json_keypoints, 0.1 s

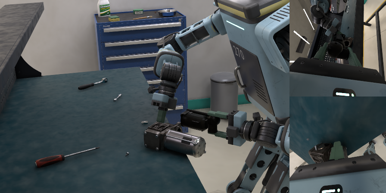R 414 -60 38, 31 30 -90, -63 -65 -43, 0. L 249 78 92, 71 -71 0, 0 0 -100, 60. Base. Camera 663 1385 697, -13 -93 -34, -99 15 -5
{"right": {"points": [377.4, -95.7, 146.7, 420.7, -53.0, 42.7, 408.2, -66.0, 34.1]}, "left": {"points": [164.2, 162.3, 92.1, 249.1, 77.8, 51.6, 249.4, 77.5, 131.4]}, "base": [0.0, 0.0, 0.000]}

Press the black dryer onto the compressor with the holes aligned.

{"right": {"points": [374.1, -92.3, 146.7, 417.6, -49.3, 43.0, 404.4, -63.0, 33.9]}, "left": {"points": [164.1, 162.3, 92.2, 249.2, 77.8, 57.0, 249.3, 77.6, 126.8]}, "base": [0.2, 0.0, 0.000]}
